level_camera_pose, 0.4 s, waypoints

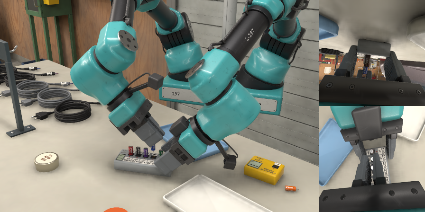R -14 357 665, 65 74 -16, -24 0 -97, 8. L 14 401 650, -68 71 18, -25 0 -97, 55. Camera 435, 0 39 92, 100 1 0
R497589416565574484476500403008 L503600413432571518475500403055

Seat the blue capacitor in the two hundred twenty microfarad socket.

R497591416565574484476500403000 L504600413431571517476500403040
